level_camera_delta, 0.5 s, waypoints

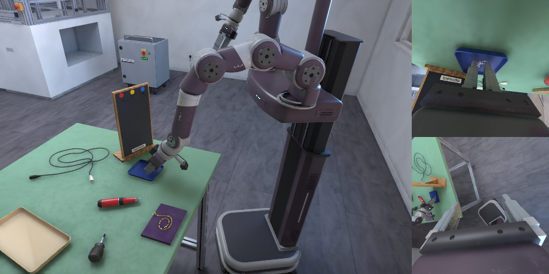R 79 320 1377, -42 90 -10, 38 28 88, 94. L -196 664 823, -54 80 25, -43 0 -90, 17. Base. Camera 693, 2 53 85, 100 -4 0

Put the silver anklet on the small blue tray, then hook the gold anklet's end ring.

R500500500500500500500 L504440489500498501500 B500500500
